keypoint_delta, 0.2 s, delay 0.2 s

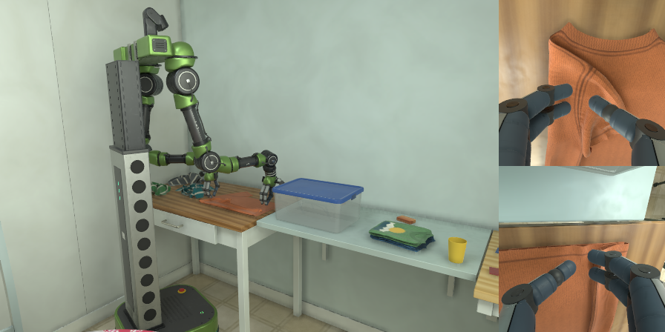R 72 569 1838, -23 93 -29, -47 -37 -80, 13, tips 0 -15 145, 12 15 146, -12 15 146. L -229 573 2016, 0 100 0, 62 0 78, 19, tips 0 17 142, 12 -19 145, -12 -20 144. Base. Camera 1400, 0 20 98, 100 2 0

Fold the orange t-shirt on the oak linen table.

R517476526522508527516514518t500499501i500500501m500500501 L536477534491500489508500510t500488497i500510498m500509499 B500500500
